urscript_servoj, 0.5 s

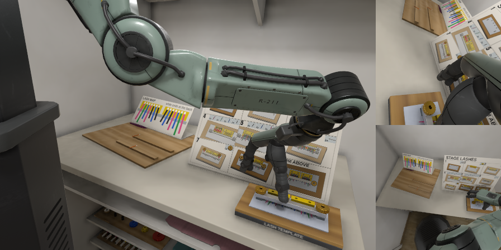R joints 96 26 59 35 -101 -112, 133 -491 82, 2 1 -100, 96 29 2, 115, tips 20 -13 148, 31 123 150, 8 125 149, -13 49 79. Torso joints 826. Base. Camera -353 -258 384, 94 -8 -32, -8 -100 3
servoj([1.6840, 0.4588, 1.0346, 0.6119, -1.7591, -1.9461])
rq_move(0)
set_thumb([0.020, -0.013, 0.148])
set_index([0.031, 0.123, 0.150])
set_middle([0.008, 0.125, 0.149])
set_ring([-0.013, 0.049, 0.079])
set_torso([0.826])
set_base([0.000, 0.000, 0.0000])

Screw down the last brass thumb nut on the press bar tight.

servoj([1.6856, 0.4496, 1.0441, 0.6142, -1.7557, -1.9507])
rq_move(81)
set_thumb([0.020, 0.010, 0.149])
set_index([0.031, 0.106, 0.150])
set_middle([0.008, 0.105, 0.150])
set_base([0.000, 0.000, -0.0004])
